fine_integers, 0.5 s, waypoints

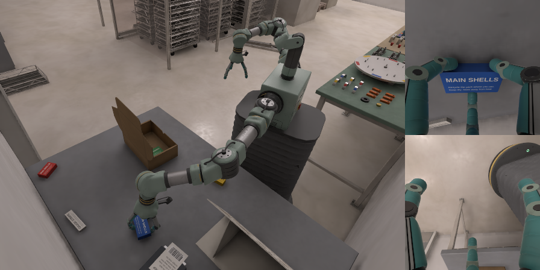R 396 -258 179, 0 0 -100, -65 76 0, 142, tips 0 -82 146, 71 41 147, -70 41 147. L 269 813 19, 7 16 -98, -99 10 -5, 63, tips 0 38 146, 32 -15 145, -38 -22 146. Base. Camera -152 1166 976, 35 -66 -67, -86 -51 5
39556,-25849,17859,-10935,29429,0,14210,0,-8177,14642,7090,4107,14680,-7044,4060,14695,26860,81292,1950,-20087,22020,1134,6257,0,3794,14569,3227,-1529,14541,-3821,-2221,14633,0,0,0

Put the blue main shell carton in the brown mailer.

39554,-25853,17859,-10933,29420,13,14210,0,-8084,14723,7076,4112,14688,-7071,4088,14681,26963,80828,4470,-19901,22204,1102,4580,0,2862,14357,2004,-1556,14353,-2023,-1121,14233,-1,-2,-2
